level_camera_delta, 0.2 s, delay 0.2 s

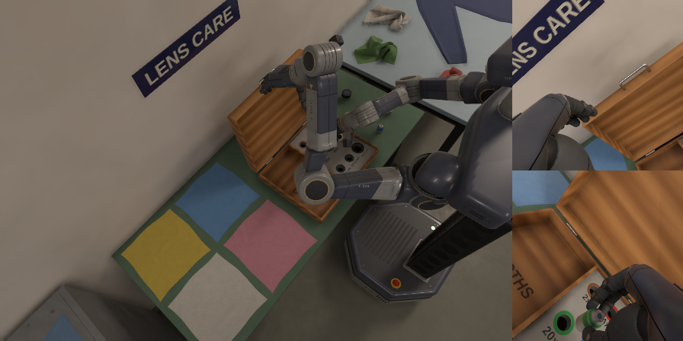R 148 1102 704, 0 100 1, -93 0 37, 17, tips 15 30 124, 24 63 126, 6 62 125, -10 43 56, -22 42 51. L 10 738 640, 0 100 0, 75 0 -66, 96, tips 15 12 123, 21 -106 124, 4 -106 125, -13 -107 122, -28 -104 102. Base. Camera 1224, -9 87 48, 99 11 0

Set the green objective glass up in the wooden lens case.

R492529492499499501485t500511497i499494498m500495498r500500500l500500500 L500500500500500500500 B500500500
